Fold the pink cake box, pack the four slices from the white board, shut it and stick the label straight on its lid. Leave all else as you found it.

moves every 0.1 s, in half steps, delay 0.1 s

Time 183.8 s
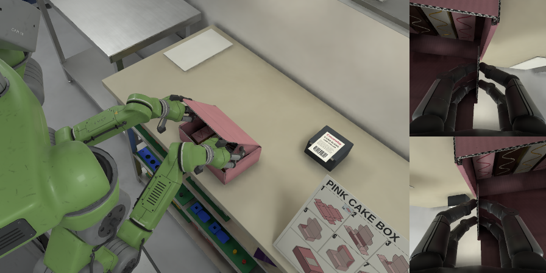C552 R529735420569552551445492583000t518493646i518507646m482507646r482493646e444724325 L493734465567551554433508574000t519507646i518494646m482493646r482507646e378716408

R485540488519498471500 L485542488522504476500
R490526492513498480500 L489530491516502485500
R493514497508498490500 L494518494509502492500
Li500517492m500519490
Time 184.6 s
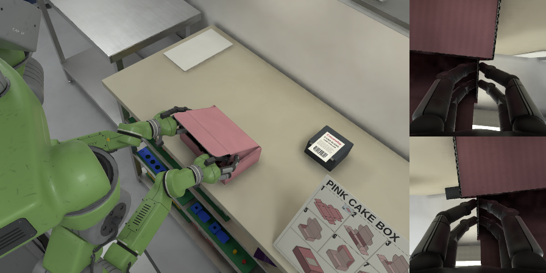C552 R526741418575533557442492581000t518493646i518507646m482507646r482493646e439726317 L491741463574532559436508576000t518507646i518494646m482493646r482507646e370720406

R502500499496498498500t500499500i500501500m500501500r500499500 L498504501503502505500i500499500m500499500r500501500
R499498498496498498500t500498500i500501500m500502500r500499500 L497502499t500501500i500498500m500498500r500501500
R485488488496498498500t500498499i500502499m500502499r500498499 L486492490502502503500t500501500i500497500m500498500r500502500
R470478477496498501500t500498499i500502499m500503499r500498499 L471480478501502504500t500502500i500497500m500498500r500502500
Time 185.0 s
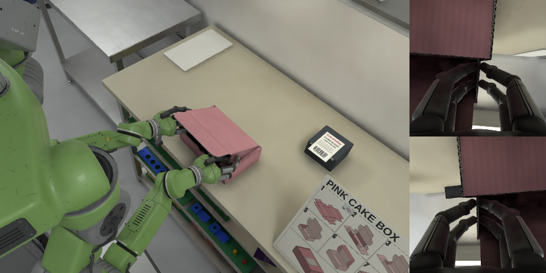C552 R526740418575533558440495580002t518491647i518509647m482509646r482490647e438726316 L490740463574533559437505577003t518511647i518492646m482491647r482509647e369719406

R462474468t500491500i500509500m500509501r500491500e490488478 L461472470t500508499i500491500m500491499r500509499e459494496
R464474467497500502500t500488500i500512500m500512501r500488500e486482464 L458472473499500506500t500512499i500488500m500488500r500512499e460498498
R482476459497506502500e486482471 L455476494499494506500t500510500m500489500r500511500
R508478450495512503500t500495500i500507500r500494500 L454478521498486504500t500505500i500493500
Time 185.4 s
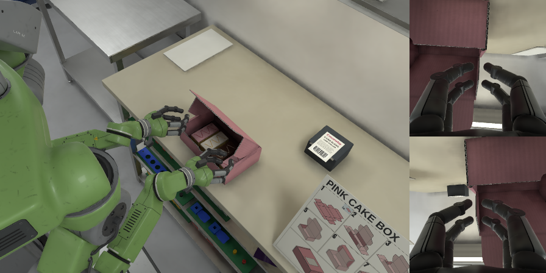C552 R519735410575535556441496581023t518480646i518519646m482519646r482480646e435722309 L482735458573536559436503577024t518521646i518482646m482481646r482520646e361717405

R526486442496518505500m500503500 L451484542498480504500
R534486442498520504500 L453484548498480504500i500498501r500501500
R525490462499516503500 L469490533498486504500
L487496513498494501500
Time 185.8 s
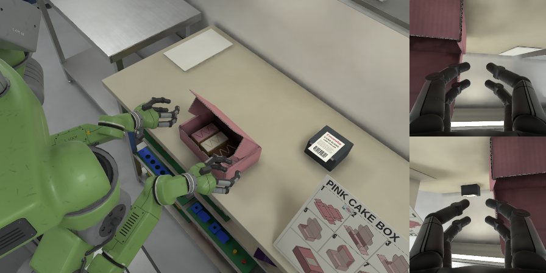C552 R525732400580539547451496587028t518478646i518522646m482522647r482478646e432720308 L472732466564539566427503569028t518522646i518478647m482478647r482522646e359715402

hold
R500500500 L500500500
hold
hold
R500500500 L501500502
